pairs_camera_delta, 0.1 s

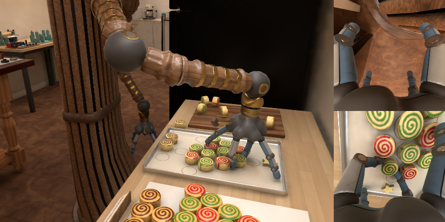R 256 170 992, -7 89 44, 68 -28 68, 46, tips 0 -34 179, 135 0 166, 0 31 179, -135 0 166. L -146 229 1870, 0 93 38, -63 29 -72, 195, tips 0 110 179, 110 0 179, 0 -110 179, -110 0 179. Base. Camera 1442, 0 -93 -38

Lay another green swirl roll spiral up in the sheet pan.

R: position x=+0 y=-1 z=-1 grip=+2 thumb thumb_x=+0 thumb_y=-1 thumb_z=+0 index index_x=+0 index_y=+0 index_z=+0 middle middle_x=+0 middle_y=+1 middle_z=+0 ring ring_x=+1 ring_y=+0 ring_z=+0 | L: position x=+0 y=+0 z=+0 | base forward=+0 left=+0 turn_left=+0.0
